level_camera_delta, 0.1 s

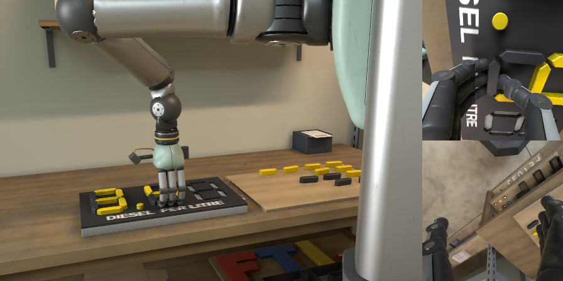R 587 148 951, 0 100 0, -96 0 29, 126, tips 0 -75 145, 23 74 147, 0 74 147, -23 74 147. L -112 378 980, 0 100 0, -33 0 94, 12, tips 0 15 145, 23 -14 146, 0 -14 147, -23 -14 147. Base. Camera 425, 0 23 97, 100 1 0

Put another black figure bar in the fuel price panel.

R500500500 L501501500500500500498 B500500500
